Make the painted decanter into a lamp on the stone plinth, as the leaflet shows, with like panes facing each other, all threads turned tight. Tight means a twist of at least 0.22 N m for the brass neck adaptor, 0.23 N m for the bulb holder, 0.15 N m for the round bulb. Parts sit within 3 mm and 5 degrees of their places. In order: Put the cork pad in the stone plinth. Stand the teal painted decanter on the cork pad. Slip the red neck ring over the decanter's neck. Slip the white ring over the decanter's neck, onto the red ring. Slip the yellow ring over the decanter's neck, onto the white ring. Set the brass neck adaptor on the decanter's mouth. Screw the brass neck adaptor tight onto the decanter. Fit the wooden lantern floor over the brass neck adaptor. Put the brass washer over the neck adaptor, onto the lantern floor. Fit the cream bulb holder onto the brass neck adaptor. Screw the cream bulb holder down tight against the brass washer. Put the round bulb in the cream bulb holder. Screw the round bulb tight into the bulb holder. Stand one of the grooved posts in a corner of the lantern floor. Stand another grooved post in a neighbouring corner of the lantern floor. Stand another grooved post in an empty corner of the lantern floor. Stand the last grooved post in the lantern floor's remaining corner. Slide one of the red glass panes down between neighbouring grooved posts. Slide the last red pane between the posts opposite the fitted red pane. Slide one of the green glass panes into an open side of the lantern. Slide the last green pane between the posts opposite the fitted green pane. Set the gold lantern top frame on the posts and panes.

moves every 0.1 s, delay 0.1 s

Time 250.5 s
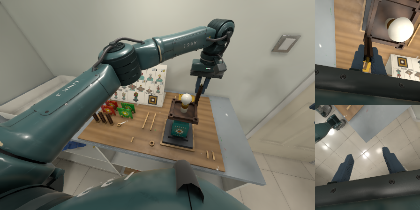C543 R606551298500600500563500577062e634528235 L546566346500600501403500525016e478524317 E512543

L500505499
L500505500
L500504500
hold
hold
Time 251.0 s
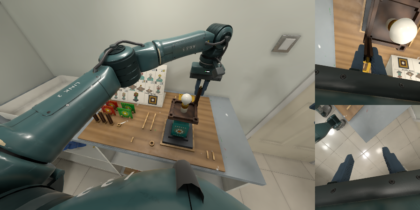C543 R606551298500600500563500577062e634528235 L546569346500600501403500525016e477526317 E512543

L500501500500500501514
hold
hold
hold
L500494500
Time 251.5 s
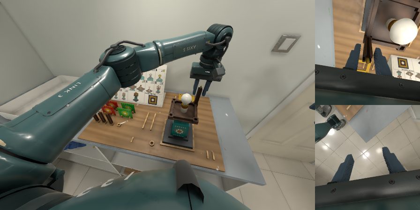C543 R606551298500600500563500577062e634528235 L546569346499600501403499525030e478526317 E512543

L500483500
L499472500
L498466500
L493469500
L486480501
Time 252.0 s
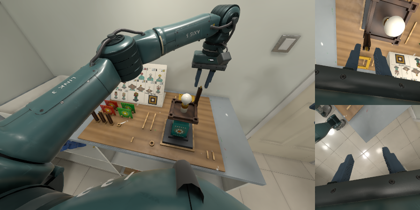C543 R606551298500600500563500577062e634528235 L545557346499600501403499524030e479520315 E512543

L478491502
L473498502
L465505502
L457511503500499500500e451502514
L451516504e445502511
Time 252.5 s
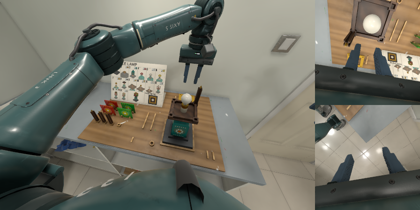C543 R606551298500600500563500577062e634528235 L531555347500600501403499525030e466519320 E512543

L450519503e445507507
L450522503
L451523504
L452524504499499500500
L451524503
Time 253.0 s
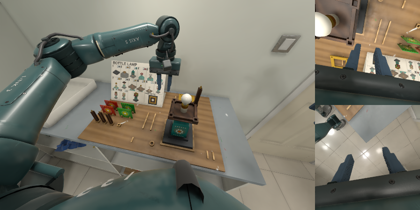C543 R606552298500600500563500577062e634528235 L505566349500600501403500524030e437523323 E512543

L452523503
L452524504
L452524504
L452524503
L451524503500499500500
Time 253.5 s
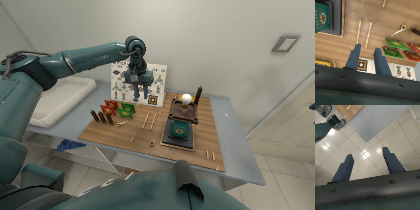C543 R606552298500600500563500577062e634528235 L479579351500600501403500523030e414531318 E512543

L452524503e465507479
L452524504
L453523504
L451524504
L451524504500499501500
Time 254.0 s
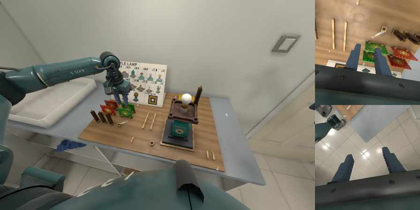C543 R606551298500600500563500577062e634528235 L453592353501600500403500522030e395536307 E512543

L452524503
L455522503
L462519503
L471514502
L482508501
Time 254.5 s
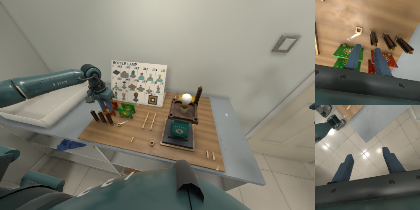C543 R606551298500600500563500577062e634528235 L430603354500600500402500522030e384540296 E512543

L493503501
hold
hold
hold
L501508500500499500500
L501516500500499501500
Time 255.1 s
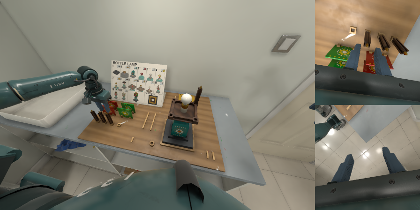C543 R606551298500600500563500577062e634528235 L427605354500600500402500522030e383541294 E512543

L501524500
L501527500
L500524500
L499517500
L500511500
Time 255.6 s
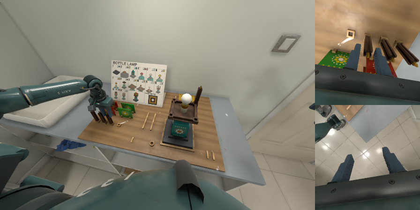C543 R606551298500600500563500577062e634528235 L427616354499600500402499521030e384544295 E512543

L500506500
hold
hold
L500500500500500500471
hold
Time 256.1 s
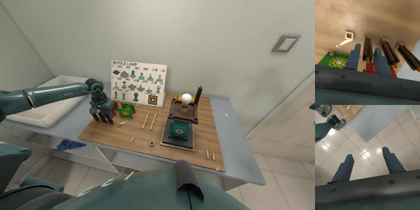C543 R606551298500600500563500577062e634528235 L427619354499600500402499521030e385545295 E512543

hold
hold
hold
hold
L500489500
L501477499
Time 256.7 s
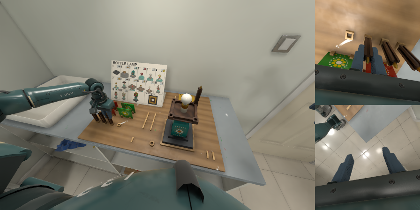C543 R606551298500600500563500577062e634528235 L427619355499600500402499521016e385545295 E512543

L507469497
L515467494
L527469488
L538472484
L544474481
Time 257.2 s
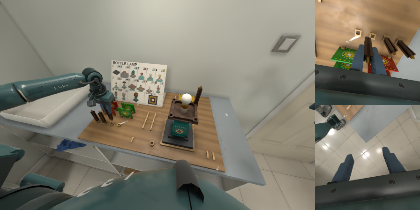C543 R606551298500600500563500577062e634528235 L433604352499600500402499521016e384541295 E512543

L545474481
L544474481e516490518
L545474481
L545474480
L545474480
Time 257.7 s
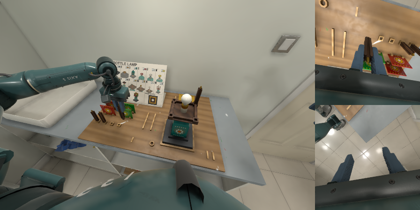C543 R606552298500600500563500577062e634528235 L457590342499600501402499521016e392538304 E512543

L545474481
L545474481
L545474480e535484520
L545474480
L545474481500500499500
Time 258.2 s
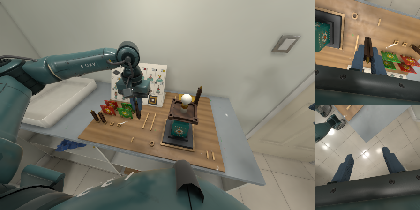C543 R606552298500600500563500577062e634528235 L481576331499600501402498521016e409531316 E512543

L544474482
L542476482
L539478483
L532485486
L526492491
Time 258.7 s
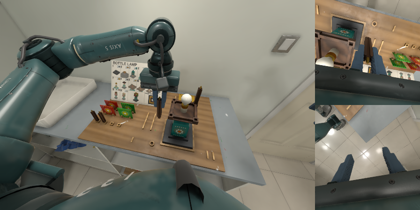C543 R606552298500600500563500577062e634528235 L504563321499600501402499521016e430523322 E512543

L529496496
L537496501e535491500
L547495504
L551494505500501499500
L548496504
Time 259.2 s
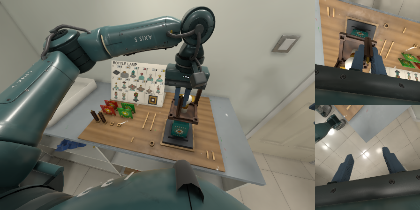C543 R606552298500600500563500577062e634528235 L523560320499600501402499520016e449519323 E512543

L539498504
L525504503
L513510502
L504509502
hold
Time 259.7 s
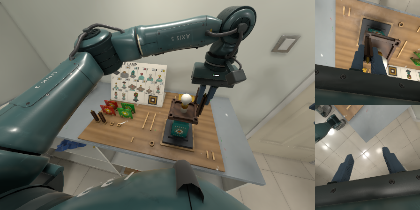C543 R606552298500600500563500577062e634528235 L540560321500600501402500521016e466519320 E512543

hold
hold
hold
L500502499
L500504499500501501500
L499505499
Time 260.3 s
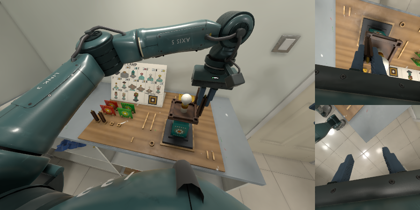C543 R606552298500600500563500577062e634528235 L540562321500600501402500521016e466519320 E512543

L499504500500502500500
L499504500
L499504499500501500500
L500504499
L500505500
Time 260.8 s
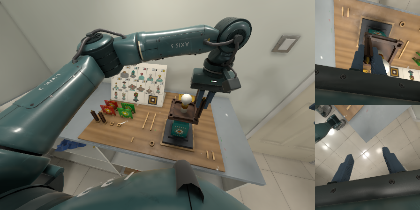C543 R606552298500600500563500577062e634528235 L540564321499600501403499524016e466520320 E512543

L500505500
L500505500
L500505500
L500505500
L500505500
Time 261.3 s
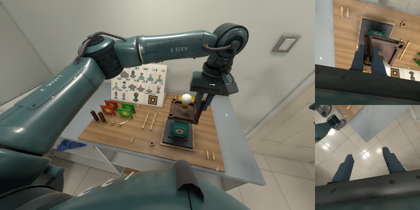C543 R606552298500600500563500577062e634528235 L540567321499600501403499524016e466522321 E512543

L500505500
L500505500
L500504500
hold
L500501499
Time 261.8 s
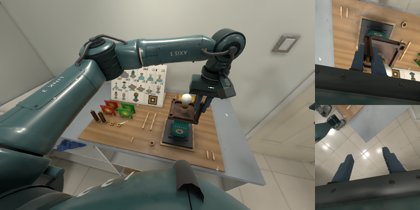C543 R606552298500600500563500577062e634528235 L540569321499600501403499524016e465523321 E512543

hold
hold
L500501500500500500514
hold
hold
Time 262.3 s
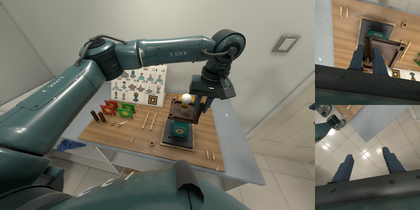C543 R606552298500600500563500577062e634528235 L540570321499600501403499524024e465523321 E512543

hold
L500497500
L500488500
L500478500
L498470501
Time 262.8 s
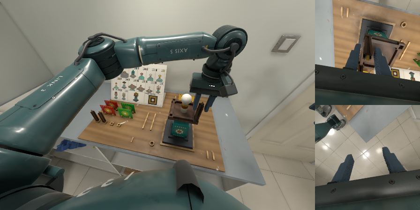C543 R606552298500600500563500577062e634528235 L540566321499600501403499524030e465522321 E512543

L496467502
L489474503500497500500
L483486505500494500500
L478496507500492500500e479493503
L475502508500490500500e474489502
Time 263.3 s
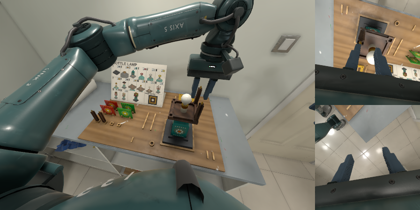C543 R606552298500600500563500577062e634528235 L534554323500600501402499518030e462516320 E512543

L467508509499487500500e466494503
L459515511499485500500
L454519513500483500500
L453520514500483501500
L453521514499483501500
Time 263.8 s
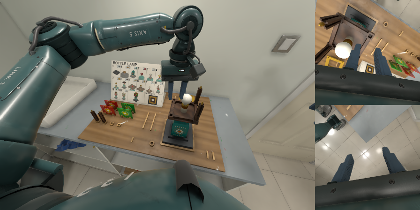C543 R606552298500600500563500577062e634528234 L514561328500600501400500492030e443515322 E512543

L452521514500483500500
L452521514500482500500
L452521514500482501500
L453521514500483501500e459509486
L453521514500483500500
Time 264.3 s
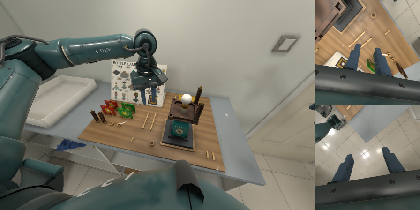C543 R606552298500600500563500577062e634528235 L489572336499600500408499460030e418523319 E512543

L452521514500482500500
L452521513500483500500
L453521513500483500500
L453521514500483500500
L453521514500482500500
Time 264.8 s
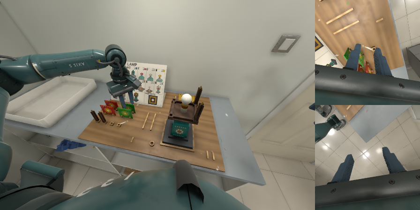C543 R606552298500600500563500577062e634528235 L463583343500600500425500433030e398529309 E512543

L452521514500482501500
L452521514500483501500
L453521514500483500500
L452521514500483500500
L452520514500483500500
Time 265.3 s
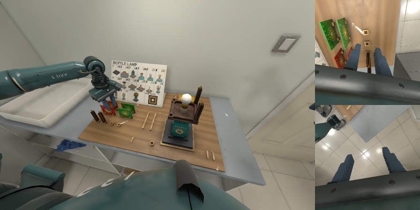C543 R606552298500600500563500577062e634528235 L437595350500600500451500413030e386535298 E512543

L455519514500483500500
L458519513500484500500
L467515510501488501500
L477510506501492501500
L488505503500496500500
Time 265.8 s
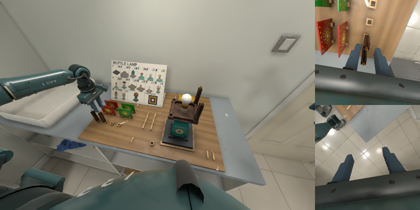C543 R606552298500600500563500577062e634528235 L416604357500600500476500403030e381538291 E512543

L496502501500498500500
hold
hold
L500507500
L500516500500499500500
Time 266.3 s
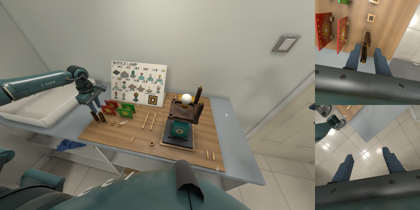C543 R606552298500600500563500577062e634528235 L414605357500600500479500402030e381539291 E512543

L500524500
L500527500
L500524500
L501517500
L501510500e502499503
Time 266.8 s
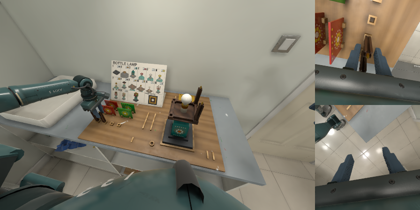C543 R606552298500600500563500577062e634528235 L414617357500600499479499402030e382542292 E512543

L500505500
hold
hold
L500500500500500500471
hold
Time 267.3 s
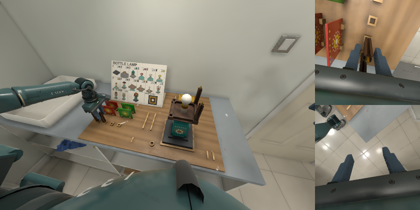C543 R606552298500600500563500577062e634528235 L414619357500600500479500402029e383542293 E512543

hold
hold
hold
hold
L500490499
L501478499
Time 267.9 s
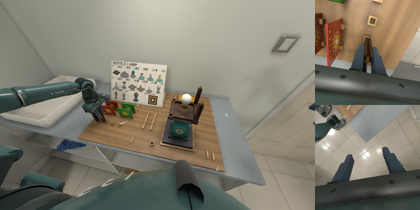C543 R606552298500600500563500577062e634528235 L414619357500600500479500402016e383542293 E512543

L507470500
L517468500
L530471499
L541475498
L548476498
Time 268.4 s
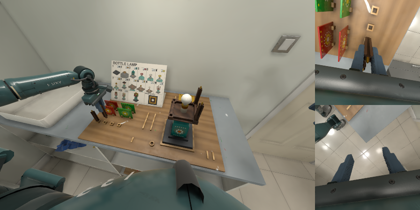C543 R606552298500600500563500577062e634528235 L424604357500600500479500402016e383539293 E512543

L549477498
L550476498e520490521
L550477497e522489522
L549477498e526489523
L549477498500501500500
